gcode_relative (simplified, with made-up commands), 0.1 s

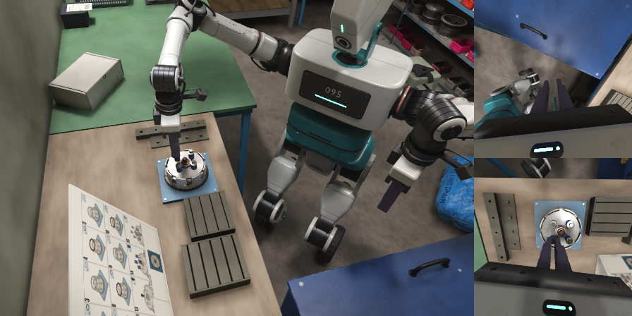R 486 -324 106, 0 0 -100, 77 64 0, 9. L 400 249 206, 0 0 -100, 99 -17 0, 20. Base. Camera 989 171 855, -58 -33 -74, -54 84 5

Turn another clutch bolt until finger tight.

T1 G91 G1 X0.0 Y0.0 Z0.0 A0.0 B0.0 C-2.2 S0.0
